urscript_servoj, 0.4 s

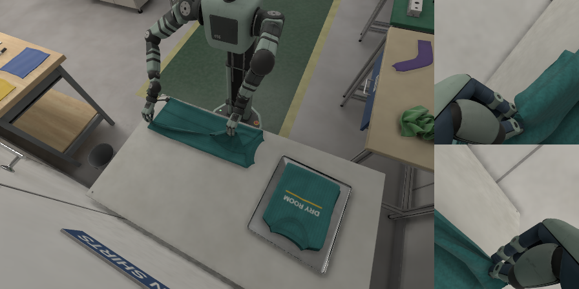R joints 29 58 119 92 -4 30 -107, 556 -317 856, 33 -1 -94, 94 0 33, 0, tips 12 33 105, 18 45 106, 2 43 106, -10 39 102. L joints 104 13 14 121 6 72 -13, 467 174 900, 33 0 -94, -94 0 -33, 0, tips 11 -32 104, 18 -42 106, 3 -42 105, -11 -38 102. Torso joints 840. Base. Camera 973 427 1859, -38 -26 -89, -44 90 -8
servoj([0.4983, 1.0053, 2.0683, 1.6004, -0.0686, 0.5248, -1.8694]) # right
rq_move(255) # right
set_thumb([0.012, 0.033, 0.105]) # right
set_index([0.018, 0.045, 0.106]) # right
set_middle([0.002, 0.043, 0.106]) # right
set_ring([-0.010, 0.039, 0.102]) # right
servoj([1.8159, 0.2219, 0.2449, 2.1057, 0.1054, 1.2483, -0.2218]) # left
rq_move(255) # left
set_thumb([0.011, -0.032, 0.104]) # left
set_index([0.018, -0.042, 0.106]) # left
set_middle([0.003, -0.042, 0.105]) # left
set_ring([-0.011, -0.038, 0.102]) # left
set_torso([0.840])
set_base([0.000, 0.000, 0.0000])

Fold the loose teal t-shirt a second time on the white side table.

servoj([0.5362, 0.9665, 2.0739, 1.5362, -0.0323, 0.5043, -1.8687]) # right
set_thumb([0.018, 0.071, 0.082]) # right
set_index([0.015, 0.020, 0.093]) # right
set_middle([0.005, 0.030, 0.098]) # right
servoj([1.8255, 0.2089, 0.2424, 2.0569, 0.1156, 1.1931, -0.2040]) # left
set_thumb([0.018, -0.069, 0.081]) # left
set_index([0.015, -0.019, 0.092]) # left
set_middle([0.004, -0.031, 0.099]) # left
set_base([-0.016, 0.000, 0.0001])
